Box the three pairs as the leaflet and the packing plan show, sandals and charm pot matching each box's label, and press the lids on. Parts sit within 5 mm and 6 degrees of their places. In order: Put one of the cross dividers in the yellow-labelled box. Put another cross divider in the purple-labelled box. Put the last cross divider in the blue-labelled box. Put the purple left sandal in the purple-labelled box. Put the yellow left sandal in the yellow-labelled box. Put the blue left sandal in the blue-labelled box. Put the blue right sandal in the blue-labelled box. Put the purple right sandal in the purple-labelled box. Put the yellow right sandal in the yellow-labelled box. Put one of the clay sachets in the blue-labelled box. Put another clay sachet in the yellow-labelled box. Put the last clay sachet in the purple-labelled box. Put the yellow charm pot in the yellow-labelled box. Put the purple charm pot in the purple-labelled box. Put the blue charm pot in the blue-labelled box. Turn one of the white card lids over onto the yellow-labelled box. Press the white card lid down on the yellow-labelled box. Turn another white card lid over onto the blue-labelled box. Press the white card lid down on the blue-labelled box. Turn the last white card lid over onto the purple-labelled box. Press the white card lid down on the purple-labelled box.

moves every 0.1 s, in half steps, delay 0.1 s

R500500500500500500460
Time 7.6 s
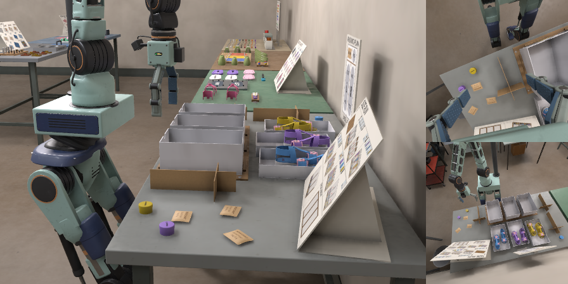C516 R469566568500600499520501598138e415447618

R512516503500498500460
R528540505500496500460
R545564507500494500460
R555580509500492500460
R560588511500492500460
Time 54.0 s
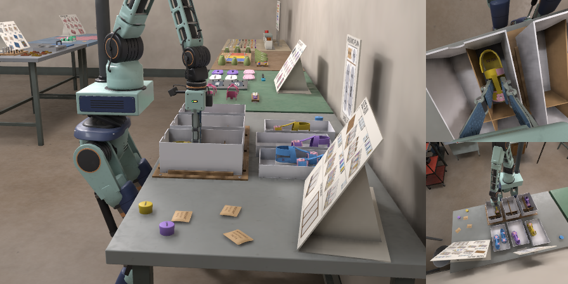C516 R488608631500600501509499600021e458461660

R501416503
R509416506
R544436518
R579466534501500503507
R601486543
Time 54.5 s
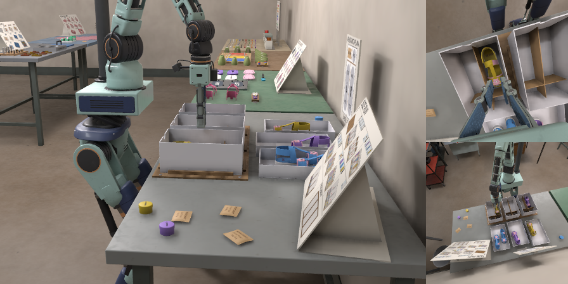C516 R497588635500600500509500600022e449454672

R607498545
R606502547
R606502547
R608500548499502497500
R608502548
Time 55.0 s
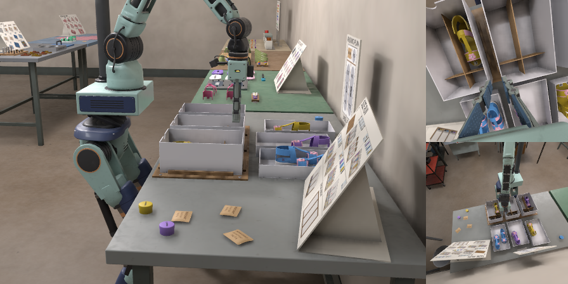C516 R524587647499600500509500600028e462459673

R606504547
R607508545
R605514545500500500500
R605518545
R606522547
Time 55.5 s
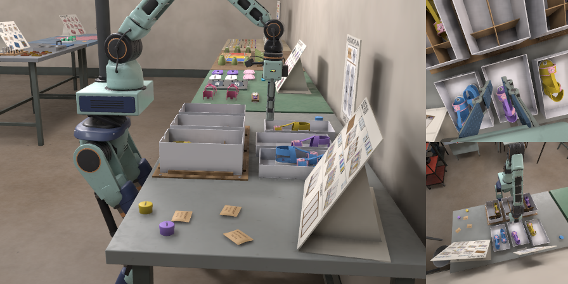C516 R553590659499600500510500599028e480470676

R599522544
R586520537
R567518527
R537510515
hold
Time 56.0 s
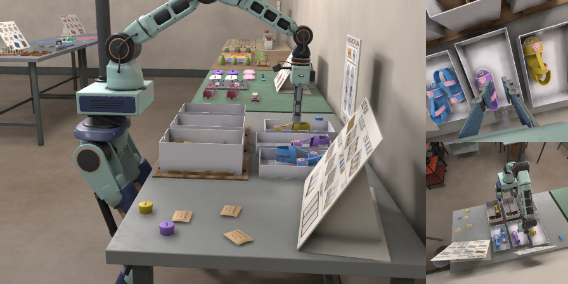C516 R576595669499600500510501599028e497488680

hold
hold
hold
hold
B500498500
B500494500
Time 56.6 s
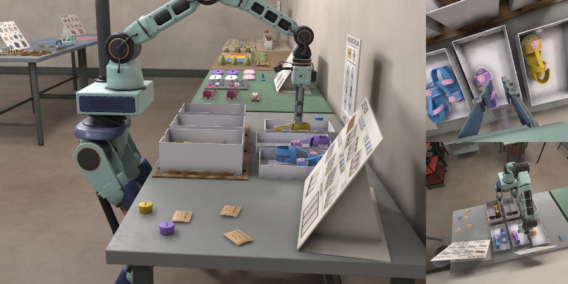C516 R577595669500600500510500599028e497489681

B500489500
B500483500
B500477500
B500472500
B500469499
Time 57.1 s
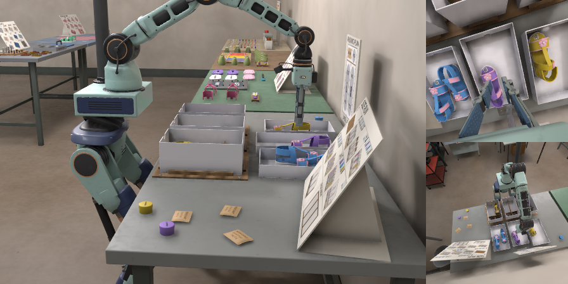C516 R576595662500600500510500599028e497489673

B501467499
B501466500
B500465500
B500466500
B500469500
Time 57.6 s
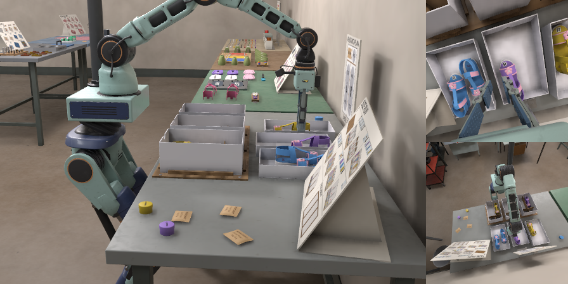C516 R575595643500600500511500599028e495489655

B500472500
B500474500
B500479500
B500485500
B500492500
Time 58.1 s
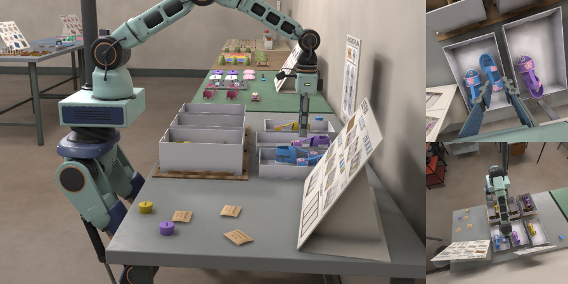C516 R573595627500600500511500599028e494489638

hold
hold
hold
hold
R501502498
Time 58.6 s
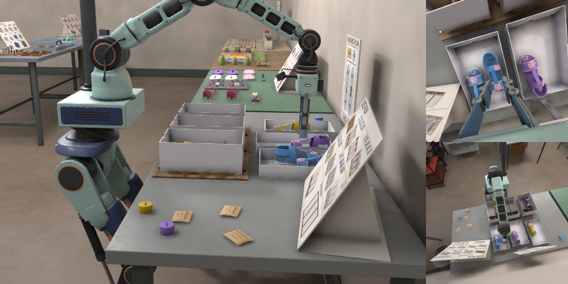C516 R573595626500600500511500599028e494489638

R498510495500502500500
R496522490
R497538490
R500548496
R498554499
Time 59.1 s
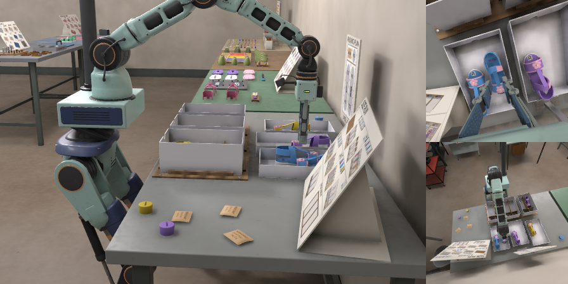C516 R573601625500600500511500599028e495491637

R500546500
R500528500
hold
hold
R500500500500500500471
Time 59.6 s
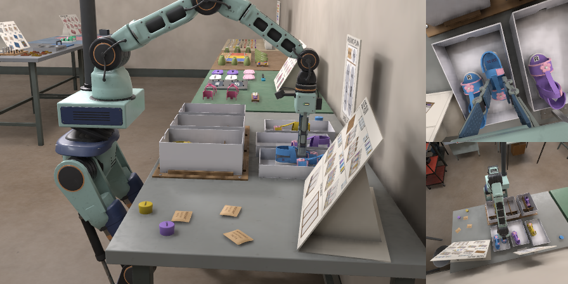C516 R573609625500600500511500599028e498495636

hold
hold
hold
hold
hold
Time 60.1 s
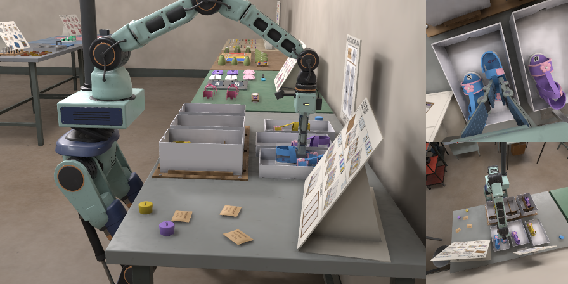C516 R573609625500600500511500599011e498496636

hold
hold
R500464500
R500428500
R497404501
R489402506
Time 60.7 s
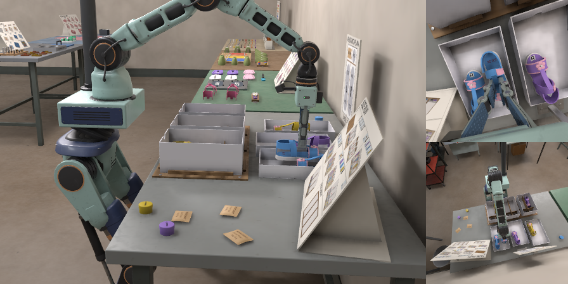C516 R573601625500600500511500599010e495491637

R463414526
R434432547
R415448561
R407458564
R405470565
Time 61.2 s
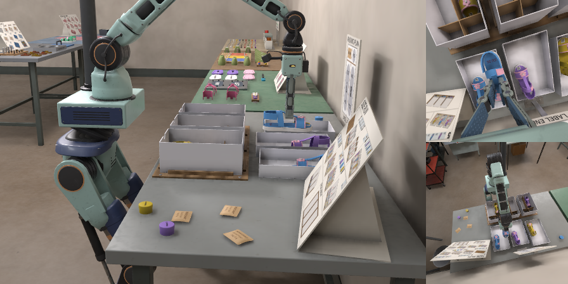C516 R557579636501600499511501599010e476468644

R401478568501498503500
R401486568
R401494568
R401500568
R401504568
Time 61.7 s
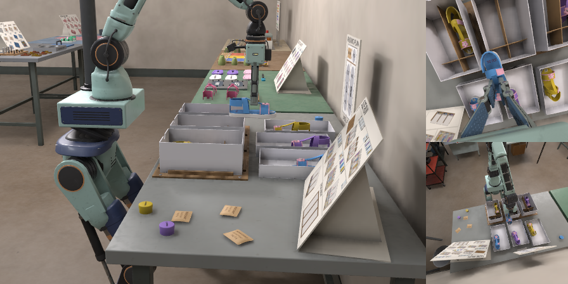C516 R533575653501600500510500599010e459457649

R401508570501498503500
R401510568
R404512567
R407514566
R418514558499500502500
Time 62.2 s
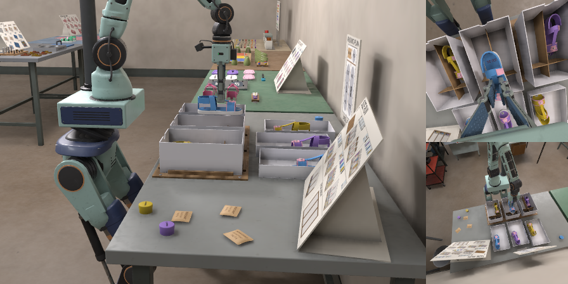C516 R506577672500600500509500600010e442450654

R435512543
R464506524
R491500507
hold
hold
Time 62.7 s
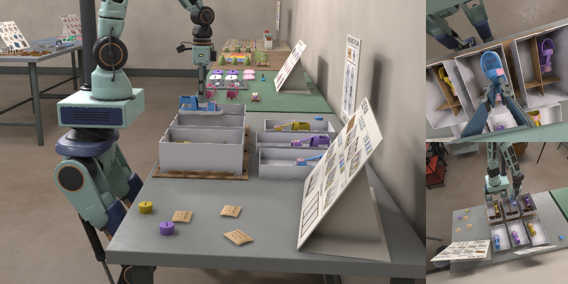C516 R492580681500600499509501600010e435449655

R504524502500498500500
R506550502
R504566502
R503568499
R500570500
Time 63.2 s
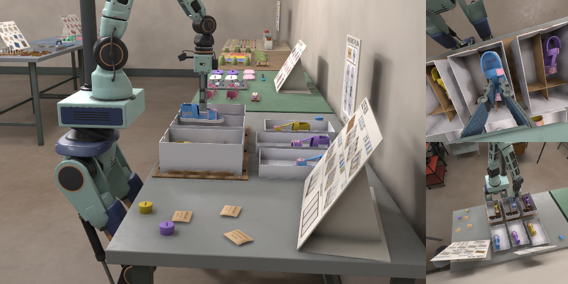C516 R493589682499600499509501600010e444451657

R500570500
R500564500
R498552499500500500510
R498530499
hold
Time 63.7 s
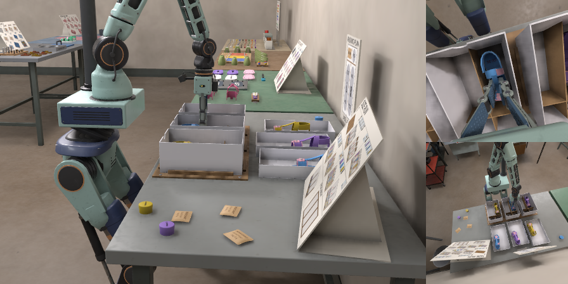C516 R493607682499600500508500600011e460458663

hold
hold
hold
R502468501
R502432501
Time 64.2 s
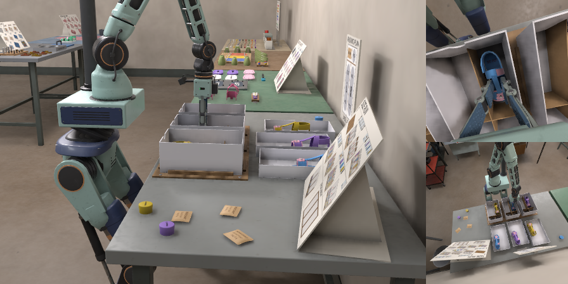C516 R493608682499600500509500600020e461459664

R503410499
R509410495500502500500
R539438468
R567472441500502500508
R587492423502504501500
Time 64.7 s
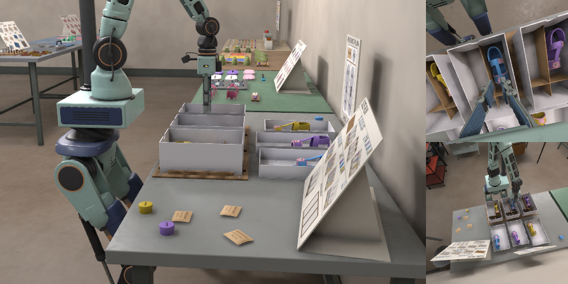C516 R499588677500600500510500600021e445451656

R591500420
R591502420
R591500420498502499500
R591500418
R590502422498502499500
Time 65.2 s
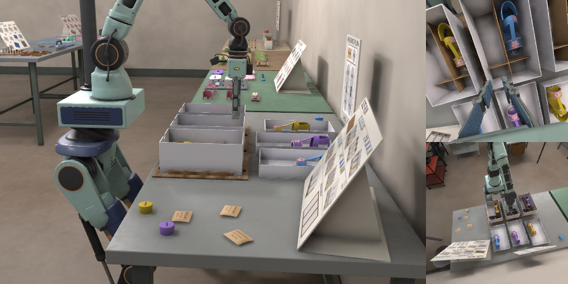C516 R523587654499600500512500599028e459456650

R592502421
R591504418501502498500
R591506418501504498500
R591508418
R592510423499502497500
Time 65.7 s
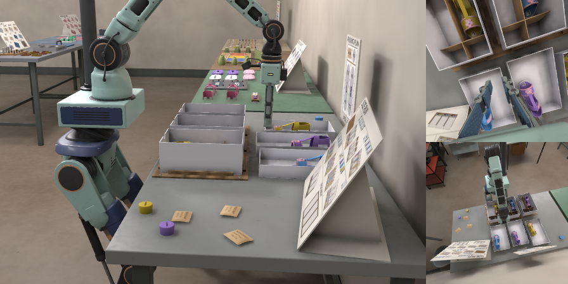C516 R548588632499600501514499599028e475468641

R590514422
R590516422499502497500
R586518425499502497500
R576516434499502497500
R560514449499502497500
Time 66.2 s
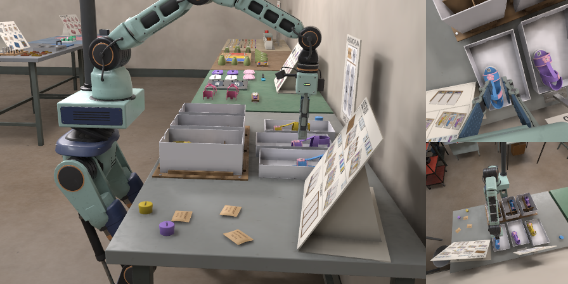C516 R572592610499600501516500599028e492488630

R533506472
R512502492
hold
hold
hold
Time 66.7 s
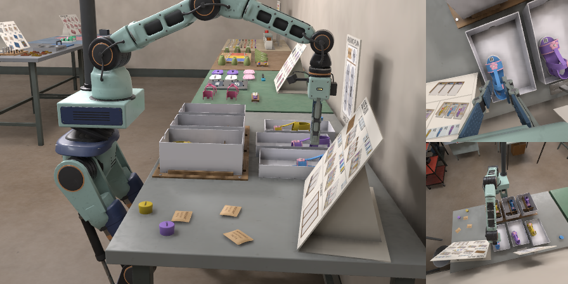C516 R578594605500600500517500599028e497499627

hold
hold
R501498503
hold
hold
hold
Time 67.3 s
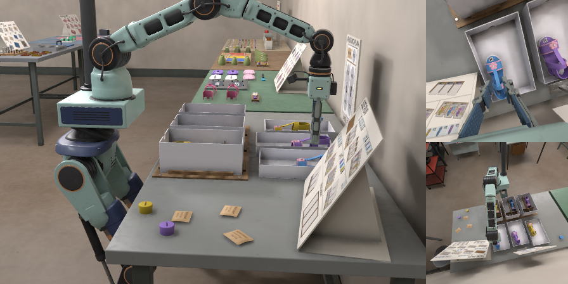C516 R578594605500600500517500599028e497499627

R501530498500498500500
R500560496
R499574497
R500566500
R500540500
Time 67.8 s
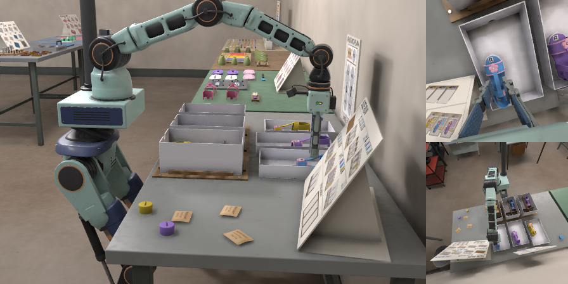C516 R578606605499600500516500599028e499503626

R503512499
hold
R500498500500500500471
hold
hold
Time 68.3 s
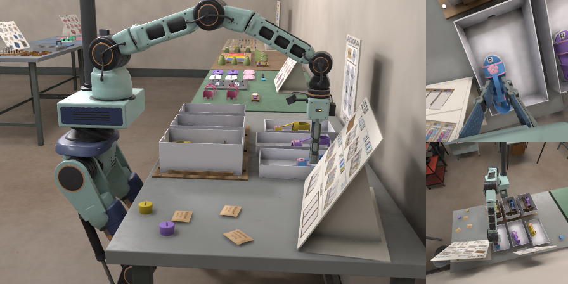C516 R578609605500600500516500599021e500506626

hold
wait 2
R500500500
hold
hold
R500464500
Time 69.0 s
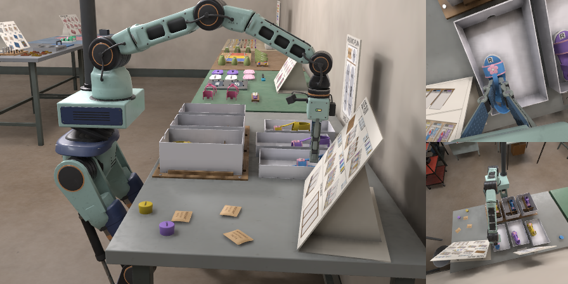C516 R578609605500600500516500599010e500506626

R499424502
R495398502
R485396509
R454414529500498500500
R420434549
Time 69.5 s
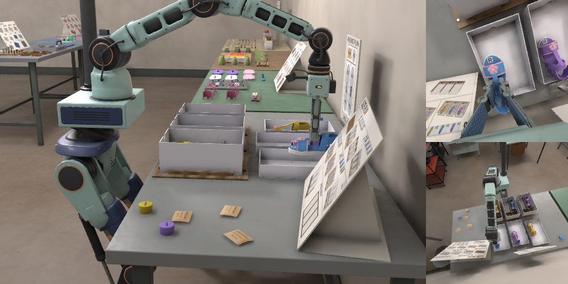C516 R577590606500600500516500599010e495495628

R399448563500498500500
R396460566501498503500
R396472566
R394480565501498503500
R391488568501498503500
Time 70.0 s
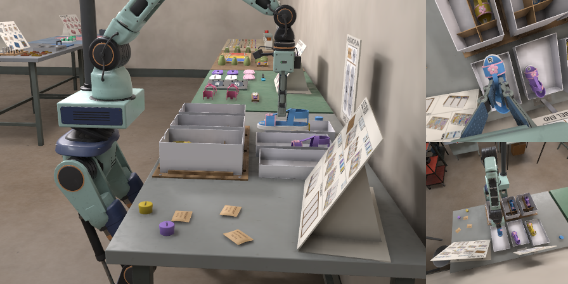C516 R552576622501600500514500599010e474467637

R392494569501498503500
R392500569500498504500
R392504569
R392508569501498503500
R393510567
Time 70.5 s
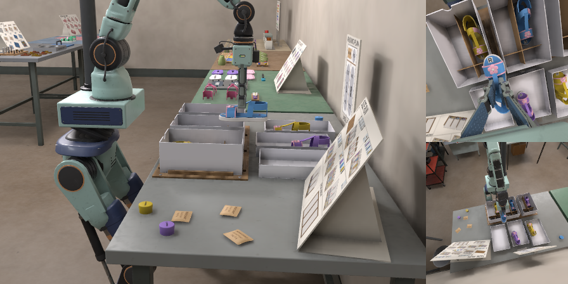C516 R522575641501600500512500599010e451453645

R392514569501498503500
R394514565
R410514556501498503500
R431512543
R462506524
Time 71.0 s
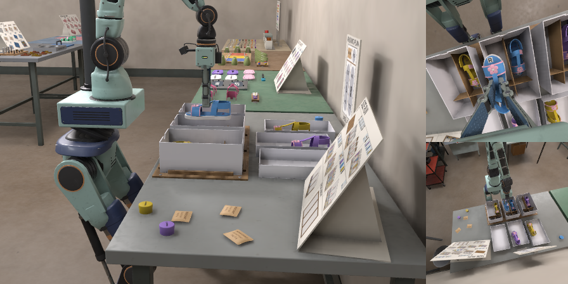C516 R494579659501600500510500599010e431448650

R488502508
hold
hold
R504522502500496500500
R504548502500494500500
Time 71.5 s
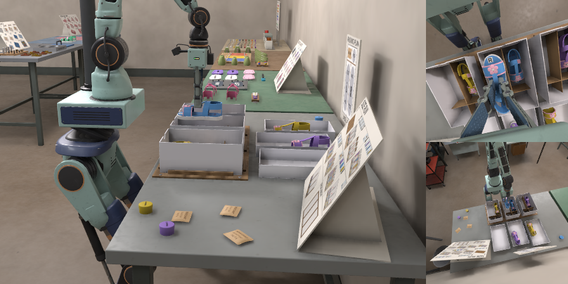C516 R489580662499600500510500599010e428447650

R504564502
R503570499
R499572497
R500568500
R500564500498500499500
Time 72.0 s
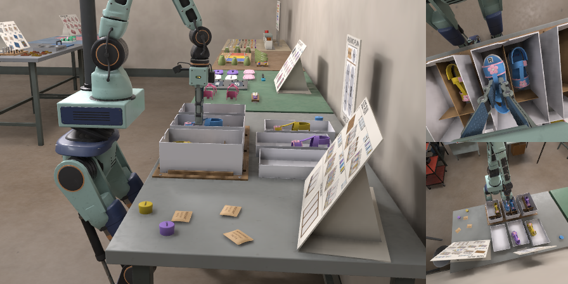C516 R490599662499600501508499600010e451453652

R498554499498500499510
R498530499
hold
hold
R500500500
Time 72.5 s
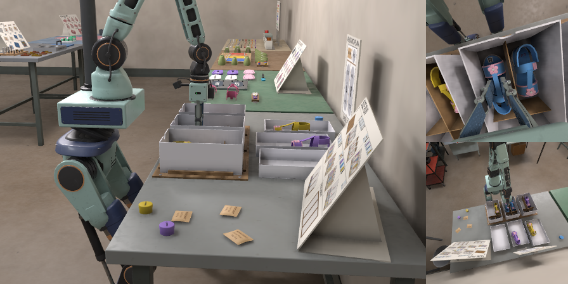C516 R489608662499600500508500600021e459457654

hold
hold
hold
R500464500
R502426501
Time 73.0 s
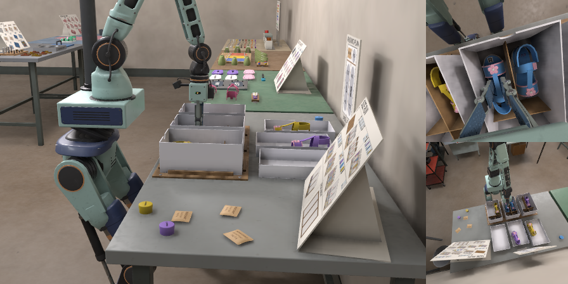C516 R489607662499600500508500600021e459457654

R502404501501500498500
R513406501502498501507
R557440497
R606478493500496500500
R630500492
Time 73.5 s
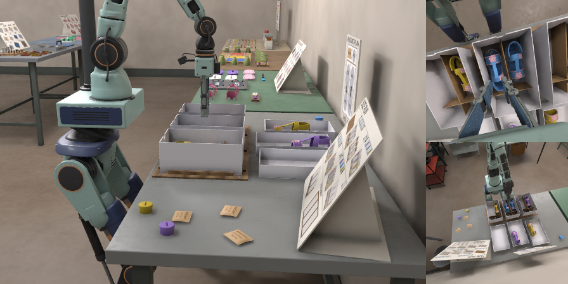C516 R498587662500600501507499600028e440450651

R630502492500498500500e593536488
R631500491500498500500
R631502491
R628504493499496497500
R628508493
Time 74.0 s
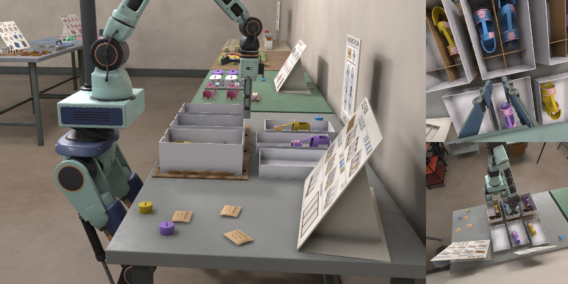C516 R534587659499600500504500600028e465460648

R626512493
R630516492501498498500
R628520493501496498500
R624524492500496496500
R608524494
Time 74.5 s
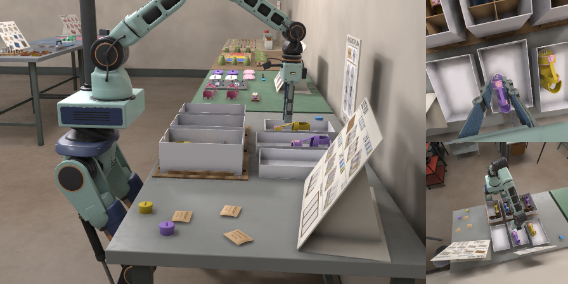C516 R572592656499600500501500600028e493486648

R583520497499498497500
R546510499
R515504500
hold
hold
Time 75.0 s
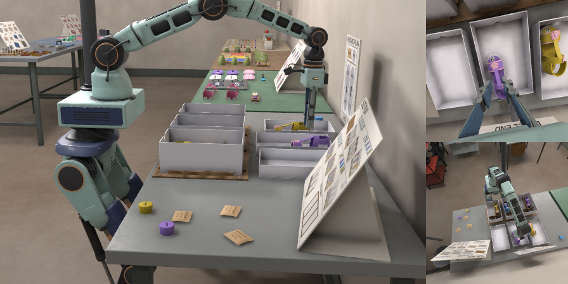C516 R583595656499600500500500600028e500499649

R498512504501500498500
R498526506
R498540504
R500550500
R500554500
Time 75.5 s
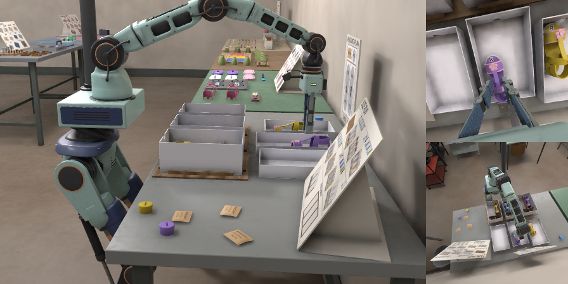C516 R583601656500600500500500600028e501500649

R500546500
R500526500
R500508500
hold
R500500500500500500472
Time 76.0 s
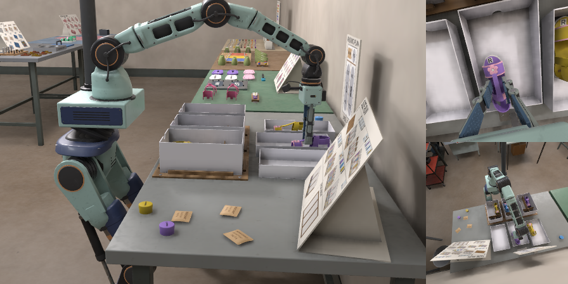C516 R583609656500600500500500600028e503505649

hold
hold
hold
hold
hold
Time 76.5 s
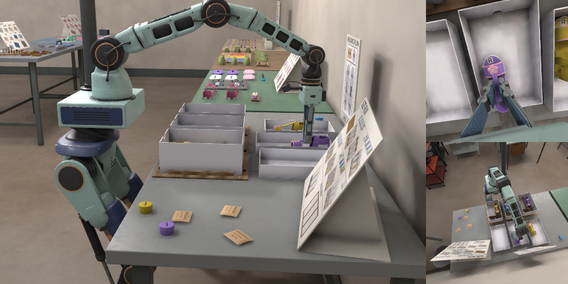C516 R583609656500600500500500600011e503505649

hold
hold
R500462500
R499424502
R495400502
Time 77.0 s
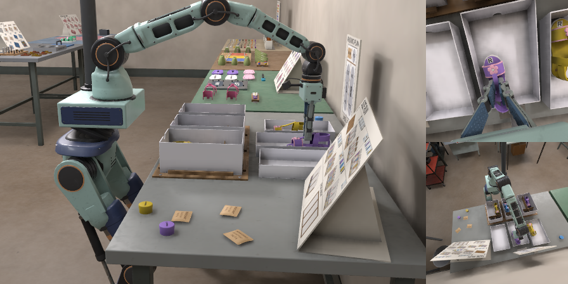C516 R584604656501600500500500600010e502503649

R484400508
R452420528500502500500
R417446551
R397466562500502500500
R394474565499504502500
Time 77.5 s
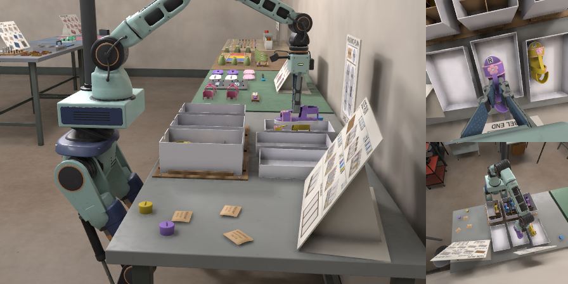C516 R567582666502600500502500600010e486478652

R395484563
R392490564501502503500
R392494564501504503500
R391496566
R391498566499502502500
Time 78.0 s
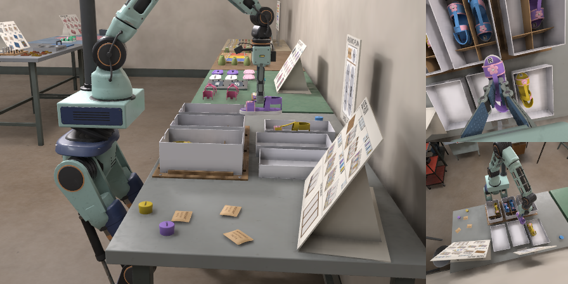C516 R541580682502600500505500600010e471464658

R392500564499502502500
R394500565501504503500
R393500567
R391500566500502500500
R394500565500502500500
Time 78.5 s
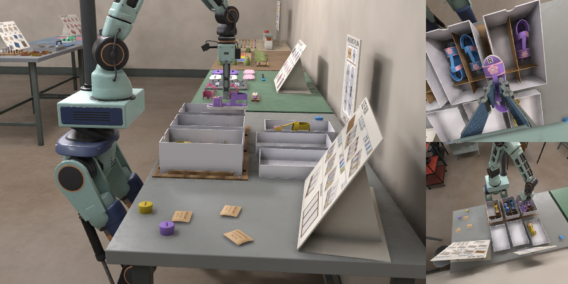C516 R511580701501600500507500600010e454456663

R411498555
R431500541501502503500
R463500522
R488500508
hold
